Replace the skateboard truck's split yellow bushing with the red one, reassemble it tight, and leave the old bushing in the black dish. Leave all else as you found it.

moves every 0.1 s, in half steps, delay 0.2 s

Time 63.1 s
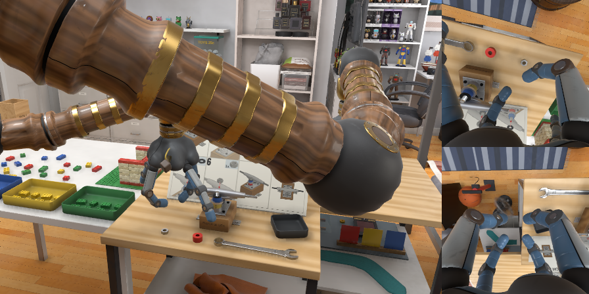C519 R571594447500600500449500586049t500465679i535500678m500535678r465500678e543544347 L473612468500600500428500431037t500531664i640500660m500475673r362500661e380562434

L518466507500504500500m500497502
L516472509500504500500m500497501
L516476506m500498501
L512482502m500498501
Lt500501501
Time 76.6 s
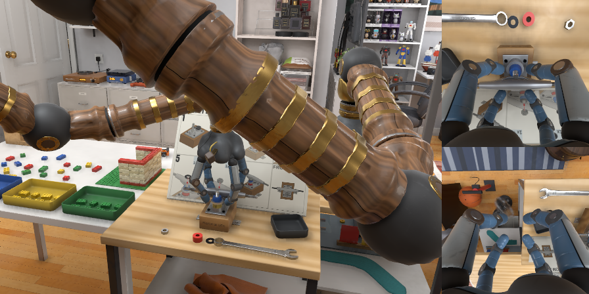C519 R572594446500600500449500586050t500465679i535500678m500535678r465500678e561558345 L502615483500600500414500448066t500542679i543500679m500457679r457500679e409561452

L503504500
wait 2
L504502501
hold
L503502500
Lt500497500i498500500m500503500r503500500
Lt500495500i496500500m500505500r505500500
Lt500495500i496500500m500505500r505500500
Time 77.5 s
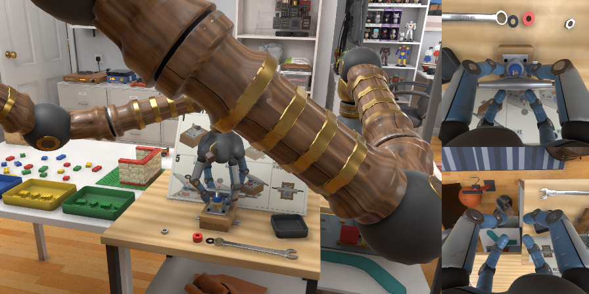C519 R572594446500600500449500586050t500465679i535500678m500535678r465500678e561558345 L502615483500600500414500448066t500542679i543500679m500457679r457500679e409561452

Lt500495500i496500500m500505500r505500500
Lt500495500i496500500m500505500r505500500
Lt500495500i496500500m500505500r505500500
Lt500495500i496500500m500506500r505500500
Lt500495500i496500500m500506500r505500500
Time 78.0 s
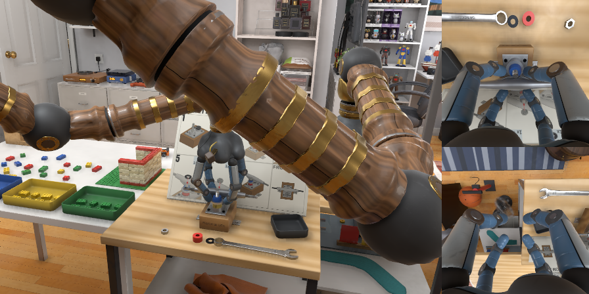C519 R572594446500600500449500586050t500465679i535500678m500535678r465500678e561558345 L502615483500600500414500448050t500534679i537500679m500464679r464500679e409561452

Lt500499500i495500500m500506500r505500500
Li495501500m500501500r506500500
Li495501500m500500499r501500499
Lt500496499i497501499m500505498r504500498
Lt500492497i492500496m500512496r509500496
Lt500489495i487500493m500517493r515500493
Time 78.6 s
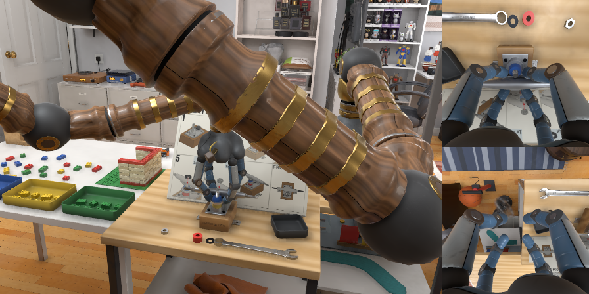C519 R572594446500600500449500586050t500465679i535500678m500535678r465500678e561558345 L502615483500600500414500448044t500532680i532499680m500468680r469500680e409561452

Lt500488494i485501493m500518492r517500492
Lt500489495
Li486500494
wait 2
L503496500
R500504500 L503490500
R489504504e513484522 L504480498
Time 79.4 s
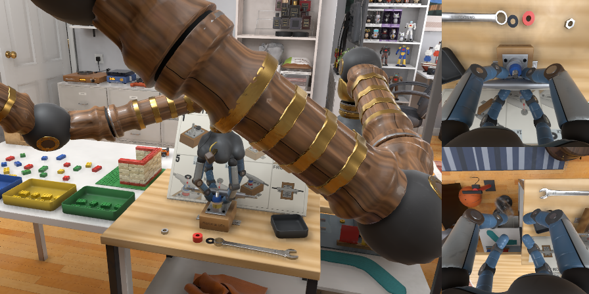C519 R572594446500600500449500586050t500465679i535500678m500535678r465500678e561558345 L502615483500600500414500448040t500530679i531499678m500470679r471499679e409561452

R474504509e522472521 L504472498m501517492r515501493
R461504514e525468526 L503460500
R452504519e526466535 L499456502
R442504522e530458542 L479460506
R434506525e535448548 L457466511
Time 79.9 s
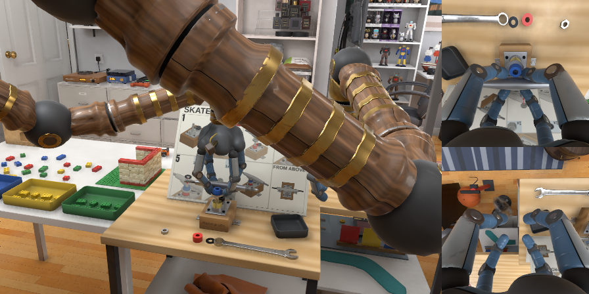C519 R566595448500600500450500586050t500465679i535500678m500535678r465500678e564554345 L502608483500600500414500448040t500530679i531500678m500470679r471500679e410560453

R422506530e539436562 L439480513
R413504534e539422578 L429494516e409538514
R409504536e527438591 L425500517e398530524
R409506536500498503500e504474600 L425502517e393520533
R406506536e487502607 L428502517e392516531
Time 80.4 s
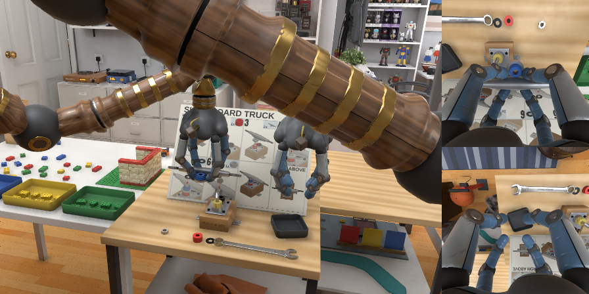C519 R546596456501600500450501586050t500465679i535500678m500535678r465500678e573540352 L488600486500600500414500448040t500530679i531500679m500470679r471500679e400563456

R406506536e478510612 L430500517i486499493r515502493e396512527
R406506536502498501500e472510616 L435500515e401512521
R408508537e467510619 L441500513e406510515
R413512534e461510619 L450502510e416510510
R422520530e458512611 L457500511e421508506
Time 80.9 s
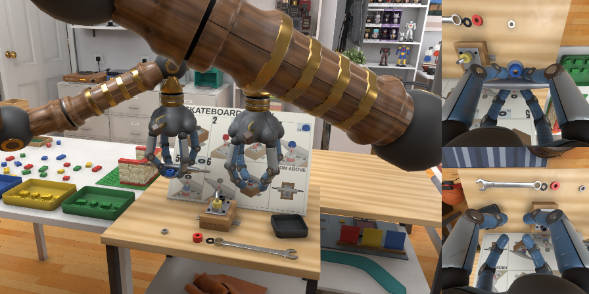C519 R520597467501600500449500586050t500465679i535500678m500535678r465500678e571540371 L468600491500600501414501448040t500530679i531499678m500470679r471500679e380565463

R441536523e458516593 L464500509e426502510
R461550514e462518573 L471500507e425494515
R482556506 L478500505e430494511
R497554500 L483500504e438498508
R504548498 L492500501e449502501
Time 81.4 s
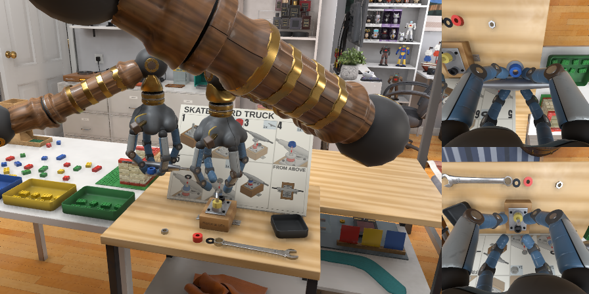C519 R501604475500600500448500586050t500465679i535500678m500535678r465500678e564545385 L456600494500600500414500449040t500530679i531499678m500470679r471500679e368564467

R504538498
R503528497
R501520498
hold
R503504497
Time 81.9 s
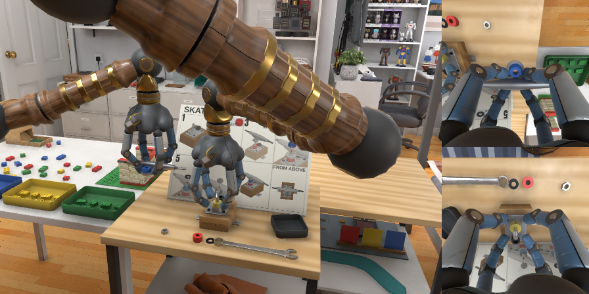C519 R500615475500600500448500586050t500465679i535500678m500535678r465500678e561549384 L453600495500600500414500448040t500530679i531499678m500470679r471500679e365562469

hold
hold
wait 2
Rt500505500i496500500m500496500r504500500
hold
Rt500505500i496500500m500496500r504500500
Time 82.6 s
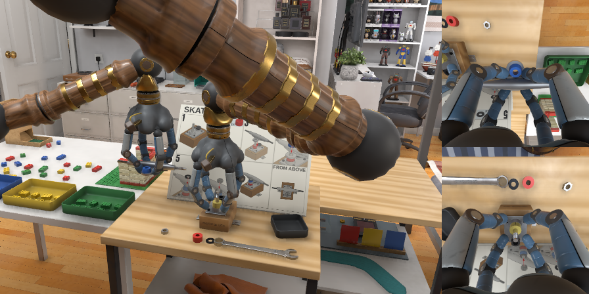C519 R500616475500600500448500586049t500465679i535500678m500535678r465500678e561550384 L453600495500600500414500448040t500530679i531499678m500470679r471500679e365562469

Rt500505500i496500500m500496500r504500500
Rt500505500i496500500m500496500r504500500
Rt500505500i496500500m500496500r504500500
Rt500505500i496500500m500495500r505500500 Li486498494r515503493
Rt500505500i496500500m500495500r505500500
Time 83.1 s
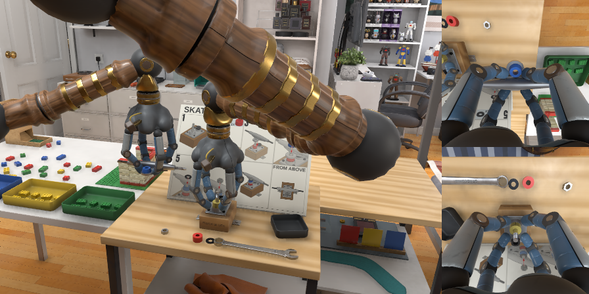C519 R500616475500600500448500586034t500474679i528500679m500528679r472500679e561550384 L453600495500600500414500448040t500530679i531499678m500470679r471500679e365562469

Rt500505500i495500500m500495500r505500500
Rt500505500i495500500m500495500r505500500
Rt500505500i495500500m500495500r505500500
Rt500500499i495500500m500500499r502500500
Ri495500500m500500499r500500499
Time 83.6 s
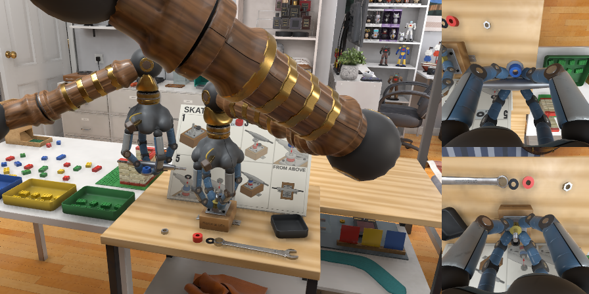C519 R500616475500600500448500586022t500481680i522500679m500523679r478500679e561550384 L453600495500600500414500448040t500530679i531499678m500470679r471500679e365562469

Rt500504498i498500499m500495498r504500498
Rt500508497i494500496m500490496r509500496
Rt500509497i493500495m500489495r511500495
Ri492500496
Rt500507497
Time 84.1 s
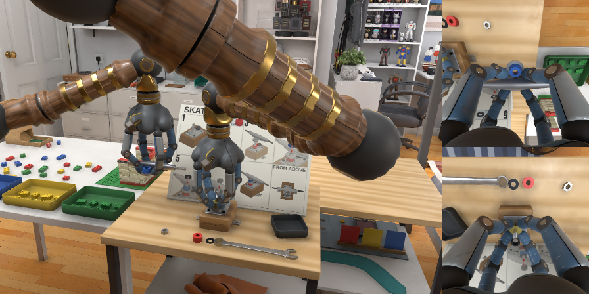C519 R500616475500600500448500586020t500482679i519500679m500522679r479500679e561550384 L453600495500600500414500448040t500530679i531499678m500470679r471500679e365562469

hold
hold
R503494500
R503484500
R501474498
R503464500t500508496i491501495m499488495r511500495
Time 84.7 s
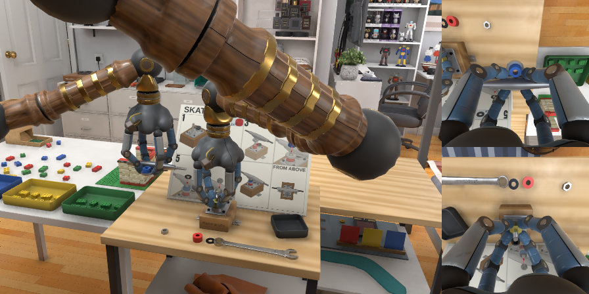C519 R500615475500600500448500586020t500482679i519500679m501522679r479500679e561549384 L453600495500600500414500448040t500530679i531499678m500470679r471500679e365562469

R504452498i492501495m499489495r510500495
R508446496i490501495m498488495r511500495
R536458494500494500500t500509496i490500495m499487494r512500494
R569478490500488500500t500509495i489500494m499486493r513500493e516462519
R593498487499484502500
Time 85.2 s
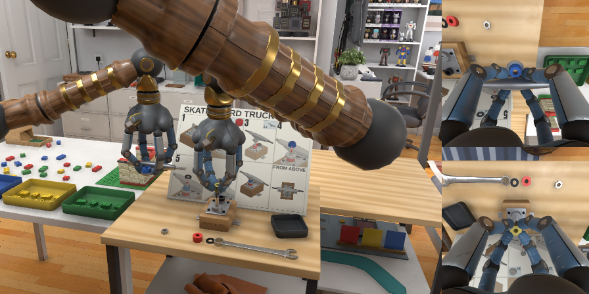C519 R501603475500600501448500585019t500483679i519500678m500522679r479500679e563546385 L453600495500600500414500448040t500530679i531499678m500470679r471500679e365562469

R602514485499480502500
R602522485500478500500
R595522484500480500500
R585520486500482500500e512472505
R576520488500484500500
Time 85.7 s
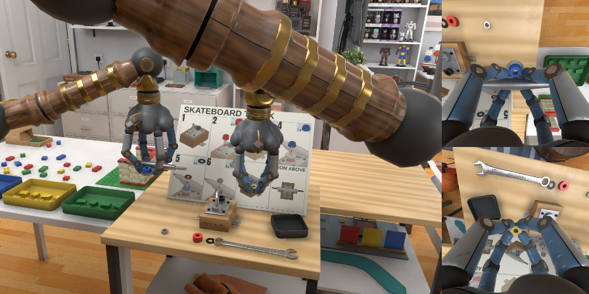C519 R526604471500600500433500575019t500483679i518500678m500522679r479500679e571539373 L454600495500600500414500448040t500530679i531499678m500470679r471500679e365562469

R566524490500486500500
R555528491500490500500
R539532494500492497500
R525534495501494498500
R514532496500496500500t500508496i490500495r513501493
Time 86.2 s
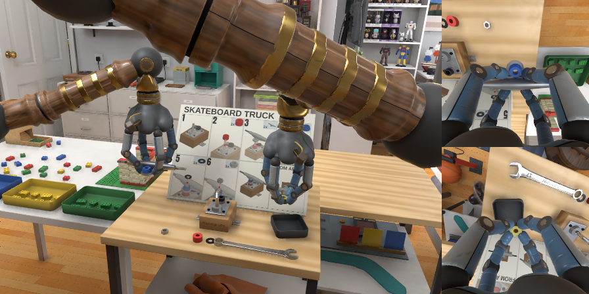C519 R544610469499600500424500565019t500483679i518500678m500522679r479500679e573536365 L453600495500600500414500448040t500530679i531499678m500470679r471500679e364562469

R505528497
R501518498501498498500 Li486500494m502516493r515502494
hold
hold
hold
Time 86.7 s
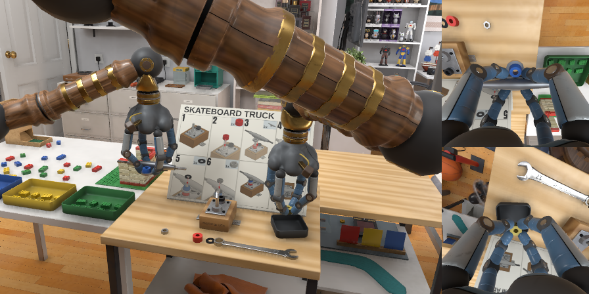C519 R546616469500600500422500563019t500483679i518500678m500522679r480500679e572539364 L453600495500600500414500448040t500530679i531499678m500470679r471500679e364562469

hold
R503512500
R503522500
R503528500
R503530500e497498534
R501532498
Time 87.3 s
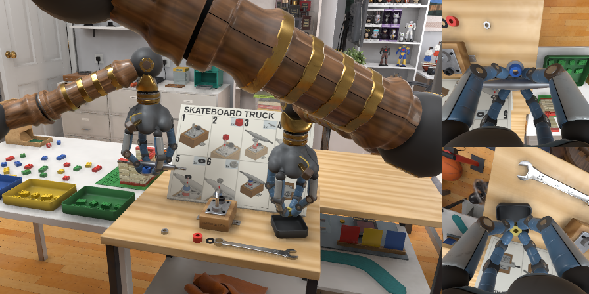C519 R547618469500600500422500563019t500483679i518500678m500522679r480500679e572540364 L453600495500600500414500448040t500530679i531500678m500470679r471500679e365562469

R504532498
R504528498
R501524498
R501520498
R503514500t499508496m499485492r514502493
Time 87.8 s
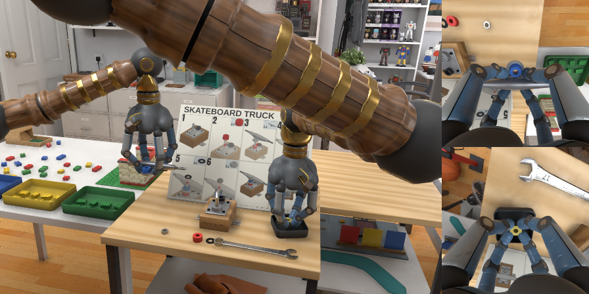C519 R547626469500600500422500563019t500483679i518500678m500522679r480500679e571542365 L453600495500600500414500448040t500530679i531500678m500470679r471500679e365562469

hold
hold
R501502498
hold
hold
hold
